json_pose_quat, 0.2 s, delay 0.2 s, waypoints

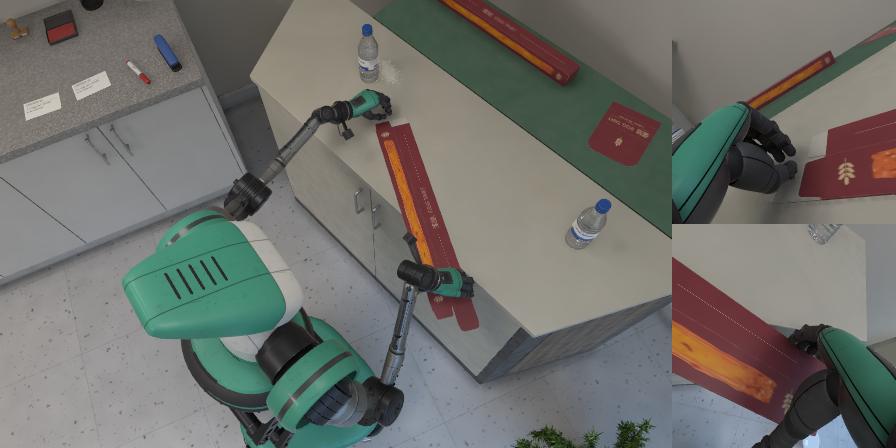R 445 -184 14, -8 4 -100, 86 -51 -9, 96, tips 15 -22 118, 21 115 119, 4 116 120, -13 117 116, -28 113 96. L 735 327 18, 52 -25 -82, -82 12 -56, 4, tips 15 -38 124, 21 -57 126, 4 -58 126, -12 -58 122, -28 -60 109. Base. Camera 21 -415 1413, 22 37 -90, 74 -67 -9
{"right": {"position": [0.445, -0.184, 0.014], "rotation": [0.039, -0.868, -0.495, 0.024], "gripper": 0.096, "thumb": [0.015, -0.022, 0.118], "index": [0.021, 0.115, 0.119], "middle": [0.004, 0.116, 0.120], "ring": [-0.013, 0.117, 0.116], "little": [-0.028, 0.113, 0.096]}, "left": {"position": [0.735, 0.327, 0.018], "rotation": [0.126, -0.605, 0.737, -0.273], "gripper": 0.004, "thumb": [0.015, -0.038, 0.124], "index": [0.021, -0.057, 0.126], "middle": [0.004, -0.058, 0.126], "ring": [-0.012, -0.058, 0.122], "little": [-0.028, -0.060, 0.109]}, "base": [0.000, 0.000, 0.000]}

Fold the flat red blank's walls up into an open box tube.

{"right": {"position": [0.442, -0.182, 0.013], "rotation": [0.043, -0.869, -0.493, 0.029], "thumb": [0.016, -0.022, 0.118], "index": [0.021, 0.115, 0.118], "middle": [0.005, 0.115, 0.120], "ring": [-0.013, 0.117, 0.115], "little": [-0.028, 0.115, 0.094]}, "left": {"position": [0.735, 0.327, 0.012], "rotation": [0.125, -0.606, 0.738, -0.270], "gripper": 0.017, "thumb": [0.014, -0.025, 0.126], "ring": [-0.013, -0.058, 0.122]}}
